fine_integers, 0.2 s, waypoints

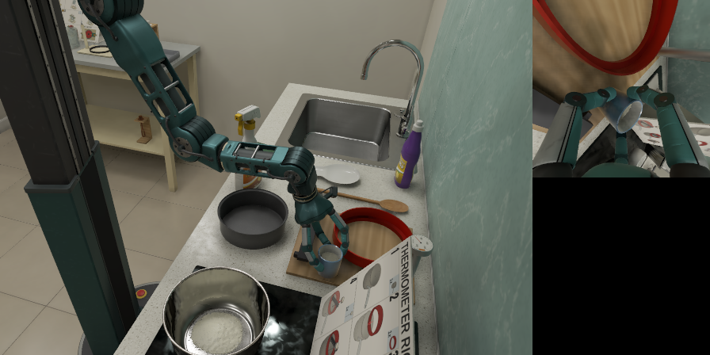R 577 -242 965, 47 -48 -74, 10 -81 58, 46, tips 0 -18 152, 16 9 153, -50 29 154. Base. Camera 366 -884 1641, 5 81 -58, 100 -4 4
57741,-24189,96492,24783,3145,5762,4610,0,-1786,15228,1627,940,15330,-4971,2870,15411,0,0,0

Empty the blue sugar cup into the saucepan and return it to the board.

57757,-24178,96498,24782,3147,5767,3110,0,-1767,15221,1528,840,15130,-2971,1670,15211,-2,0,1
